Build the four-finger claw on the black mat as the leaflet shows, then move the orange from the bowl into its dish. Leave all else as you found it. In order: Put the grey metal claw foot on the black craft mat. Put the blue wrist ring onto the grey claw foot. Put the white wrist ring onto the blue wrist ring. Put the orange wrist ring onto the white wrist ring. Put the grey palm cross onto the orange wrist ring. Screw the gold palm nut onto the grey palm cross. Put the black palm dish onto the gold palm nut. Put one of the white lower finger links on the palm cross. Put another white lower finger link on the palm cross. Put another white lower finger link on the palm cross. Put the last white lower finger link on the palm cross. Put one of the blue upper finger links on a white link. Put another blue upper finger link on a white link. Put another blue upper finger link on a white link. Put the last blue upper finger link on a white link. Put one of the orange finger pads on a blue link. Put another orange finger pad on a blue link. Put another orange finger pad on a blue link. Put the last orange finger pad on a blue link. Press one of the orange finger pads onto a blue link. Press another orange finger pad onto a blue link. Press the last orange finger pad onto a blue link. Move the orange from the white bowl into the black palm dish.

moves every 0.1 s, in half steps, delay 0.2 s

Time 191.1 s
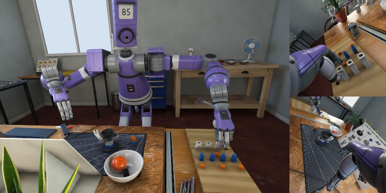C518 R398576427499600500563501422096t515488623i521606624m504606625r487607622e354561504 L576603391500600500510500600032t515477624i523430626m506430625r490460566e596529484

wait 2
Lt500496500i500506500m500505500
hold
Lt500496500i500506500m500505500
Lt500497500i500506499m500505500
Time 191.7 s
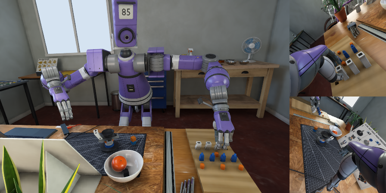C518 R398576427499600500563501422096t515488623i521606624m504606625r487607622e354561504 L576603391500600500510500600030t515476624i523431626m506431625r490460566e596529483

Lt500497500i500506500m500505500
Lt500497500i500505500m500505500
Lt500496500i500505500m500505500
Lt500501500i500500499m500505500
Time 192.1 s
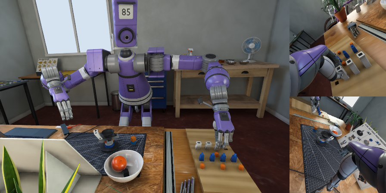C518 R398576427499600500563501422096t515488623i521606624m504606625r487607622e354561504 L576603391500600500510500600018t515471624i523439625m506438625r490460566e596529483

Lt500498499i500502499m500501499
Lt501493498i500503499m500502498r500500499
Lt501487497i499506499m500503498r500500497
Li499506498m500504498
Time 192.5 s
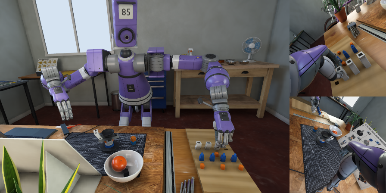C518 R398576427499600500563501422096t515488623i521606624m504606625r487607622e354561504 L576603391500600499510500600015t515472624i524441625m506441625r490460566e596529483

L498498499i499507498m500505498r500500497
L498492499r500500497
L500480500m499505498
L500466500r500500497
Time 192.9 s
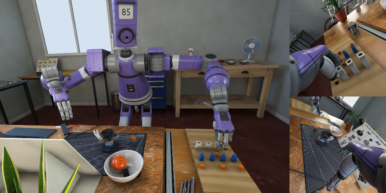C518 R398576427499600500563501422096t515488623i521606624m504606625r487607622e354561504 L576603391500600500510500600013t515470624i524442625m507441625r490459562e596529483

L494452499
L487442500t502489497r500499497
L470440500500498500500
L448446500500494500500
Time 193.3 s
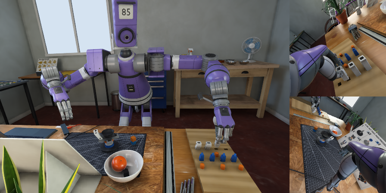C518 R399576427499600500563501422096t515488623i521606624m504606625r487607622e354561504 L576596391500600499510501600013t515470624i524442625m506441625r490459559e597528485

L427456498500492500500t501492498i499505498m500503499r500499498
L409468498500490500500t502491498
L402478498500488500500t502490498i498506498m500504499r500499499
L397482498500488500500t502489497
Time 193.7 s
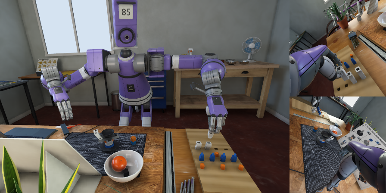C518 R398576427499600500563501422096t515488623i521606624m504606625r487607622e354561504 L563584391500600499505501600013t515470624i524442625m506441625r490458557e596527482

L396484500500488500500e480498431
L392486500500488500500m500504498e472490420
L393486498500490500500e465492416
L393488498500490500500
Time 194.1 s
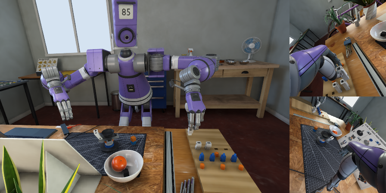C518 R399576427499600500563501422096t515488623i521606624m504606625r487607622e354561504 L540580392501600499495501600013t515470624i524442626m506441625r490457556e592526468

L394490499500488500500
L396492500500488500500
L394492499500488500500e423494410
L393494498500488500500e412492413
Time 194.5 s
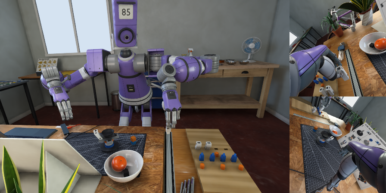C518 R398576427499600500563501422096t515488623i521606624m504606625r487607622e354561503 L517577392501600499487501599013t515470624i524442626m506441625r490457556e579526448

L394498499500490500500e407496422
L392500500499490502500e399500429
L394498499497488501500e396502439
L393500498500488500500e392502448
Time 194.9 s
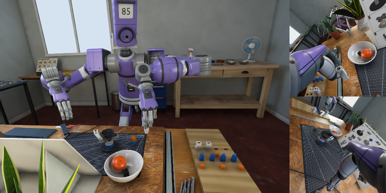C518 R399576427499600500563501422096t515488623i521606624m504606625r487607622e354561504 L493576392501600499478501598013t515470624i524442626m506441625r490457556e559525431

L396506500500488500500e389506458
L405510500498490499500e396508470
L417518504498492499500e411514481
L440524507499494502500e435516491
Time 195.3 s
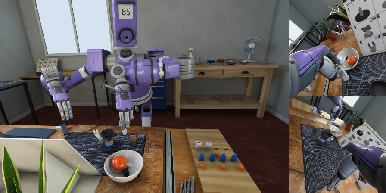C518 R398576427499600500563501422096t515488623i521606624m504606625r487607622e354561503 L470577392501600498469502595013t515470624i524442626m506441625r490457556e534526422

L460530511499496502500
L477528513
L489522512
L495512509
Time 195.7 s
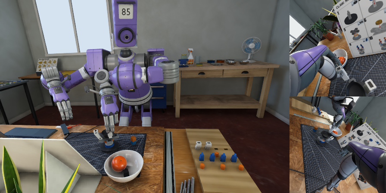C518 R398576427499600500563501422096t515488623i521606624m504606625r487607622e354561504 L458582394501600498465503594013t515470624i524442626m506441625r490457556e524530421

L499506506t501489497i499508497
L498502504
L499500502
hold
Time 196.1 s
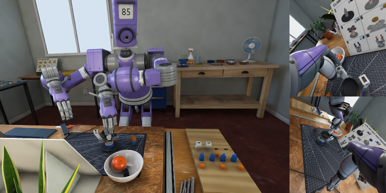C518 R398576427499600500563501422096t515488623i521606624m504606625r487607622e354561504 L457585396501600497465503594013t515470624i524442625m506441625r490457556e523531421

hold
L501502498500496500500
L503502499502494501500
L502502501503492499500e494494499
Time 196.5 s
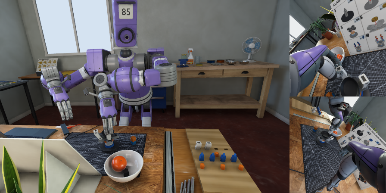C518 R398576427499600500563501422096t515488623i521606624m504606625r487607622e354561504 L457585396501600497465503594013t515470624i524442625m506441625r490457556e523531421

L503504499503490499500
L501504498500490500500e494490499
L500502500500492500500e494484499
L500500500e494486499
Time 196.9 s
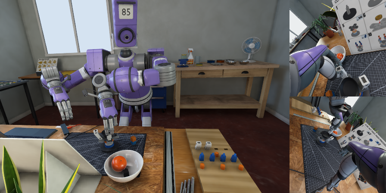C518 R398576427499600500563501422096t515488623i521606624m504606625r487607622e354561504 L458586396501600499459501591013t515470624i524442625m506441625r490457556e521530421

hold
hold
hold
hold
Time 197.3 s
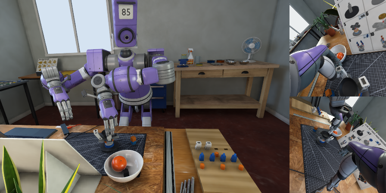C518 R398576427499600500563501422096t515488623i521606624m504606625r487607622e354561504 L458586396501600499456501590013t515470624i524442625m506441625r490457556e521529421

hold
L501504498
L501508498
L500510500500498500500
L500512500
L500512500
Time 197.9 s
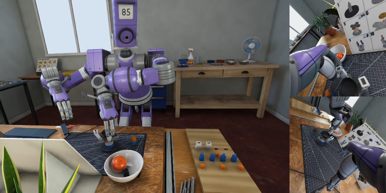C518 R398576427499600500563501422096t515488623i521606624m504606625r487607622e354561504 L458587396501600499456501590013t515470624i524442625m506441625r490457556e521529421

L500508500
L500504500
Lt503489497
hold
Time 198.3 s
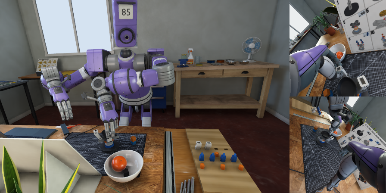C518 R398576427499600500563501422096t515488623i521606624m504606625r487607622e354561504 L458589396501600499456501590013t515470624i524442625m506441625r490457556e520531421

hold
hold
Lt501494499i499504499m500502500
Lt499500500i500501500m500500501
Lt500501500i500499500m500499500
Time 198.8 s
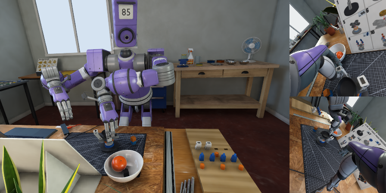C518 R398576427499600500563501422096t515488623i521606624m504606625r487607622e354561504 L458589396501600499456501590013t515470624i524442625m506441625r490457556e520531421

Lt500501500i500498500m500498500
Lt501502500i500498500m500497499
Lt500503500i500497500
Lt500507500i500490500m500491500r500501504
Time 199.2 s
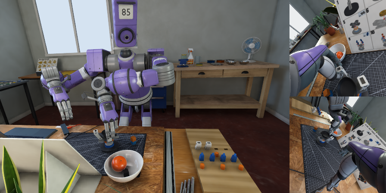C518 R398576427499600500563501422096t515488623i521606624m504606625r487607622e354561504 L458589396501600499456501590017t515472624i524440626m506439626r490457556e520530421

Lt500504500m500492500r500501505
Lr500501505
Lr500501505
Lr500501505
